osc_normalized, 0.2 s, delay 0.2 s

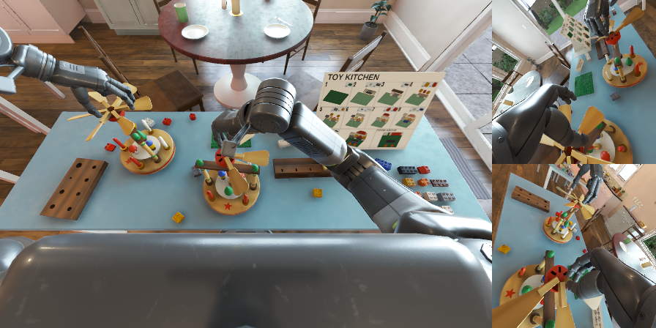R 333 51 288, -1 1 -100, 59 80 0, 3, tips 15 37 124, 24 57 126, 6 54 124, -10 40 66, -21 39 60. L 431 381 332, 1 0 -100, -43 90 0, 74, tips 15 -2 125, 24 -92 126, 6 -92 126, -10 -40 66, -21 -39 60. Base. Head 0 62. Camera 56 2 706, 47 0 -88, 0 -100 0

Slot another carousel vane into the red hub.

[0.029, -0.029, 0.012, -0.006, -0.008, -0.003, 0.51, -0.003, 0.008, 0.000, 0.000, 0.000, 0.000, 0.004, -0.042, -0.013, 0.000, 0.000, 0.000, 0.000, 0.000, 0.000, 0.000, 0.000, 0.000, 0.000, 0.000, 0.000, -0.56, 0.000, 0.000, 0.000, 0.000, 0.000, 0.000, 0.000, 0.000, 0.000, 0.000, 0.000, 0.000, 0.000, 0.000, 0.000, 0.000, 0.000, 0.000, 0.000, 0.000]
